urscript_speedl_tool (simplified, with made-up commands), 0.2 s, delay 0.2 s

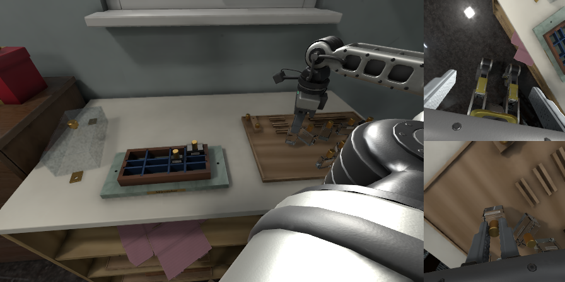R 251 339 441, 0 100 0, 37 0 93, 15. L -299 48 68, 0 100 0, 69 0 72, 110. Base. Head -46 42. Camera 427, 0 67 74, 100 0 0

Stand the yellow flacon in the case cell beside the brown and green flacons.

right: speedl(in_tool([0.203, -0.158, -0.082, -0.01, 0.01, 0.87]), a=5)
right: rq_move(254)
left: speedl(in_tool([0.000, 0.000, 0.000, 0.00, 0.00, 0.00]), a=5)
left: rq_move(0)
set_base([0.000, 0.000, 0.00])
set_head([0.00, 0.00])
